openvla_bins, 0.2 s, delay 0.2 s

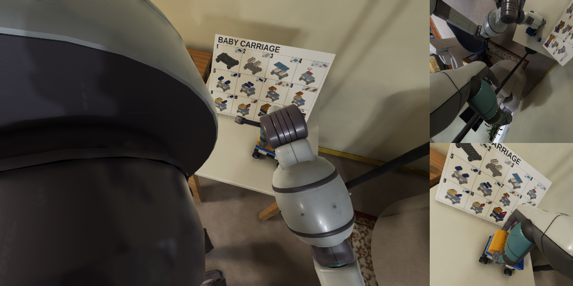R 180 -29 676, -1 47 88, 45 -79 43, 40, tips 21 17 153, 21 98 154, 9 56 78. L 365 -316 212, 84 -7 54, 9 -96 -27, 53, tips 22 -8 153, 21 -108 154, 9 -54 93. Base. Head 67 62. Camera 1444, 0 -48 -88

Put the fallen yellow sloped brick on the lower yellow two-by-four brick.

128 128 128 128 128 128 107 128 125 128 128 133 128 128 126 134 128 128 128 128 128 128 114 128 128 128 128 128 128 128 128 128 128 128 128 128 128
